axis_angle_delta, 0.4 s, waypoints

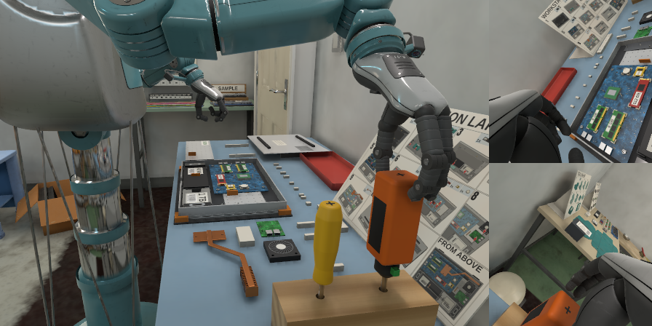R 504 -584 221, 1 -1 -100, 1 -100 1, 62, tips 15 8 125, 21 85 126, 4 85 125. L 331 138 154, 0 0 -100, -91 42 0, 11, tips 18 -28 106, 17 -65 107, 6 -44 74. Base. Camera 267 -908 348, 15 94 -30, 99 -16 0

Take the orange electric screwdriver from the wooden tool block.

right position: 0.0 -0.1 -6.4; gripper: 6.2; thumb: 0.0 0.0 0.0; index: 0.0 0.0 0.0; middle: 0.0 0.0 0.0
left position: 0.0 0.0 0.0; gripper: 1.2; thumb: -0.1 0.0 0.0; index: 0.0 0.0 0.0; middle: 0.0 0.0 0.0
base: 0.0 0.0 0.0
